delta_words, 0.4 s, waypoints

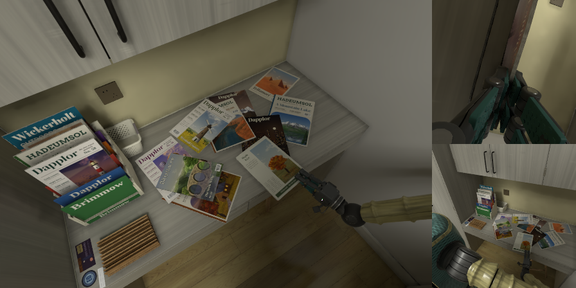R 291 898 426, -69 -1 72, 0 -100 -1, 3. Base. Camera 909, -6 83 56, 100 7 0

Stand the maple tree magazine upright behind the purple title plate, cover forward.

R right 0 tipaway 0 open 40 B500500500
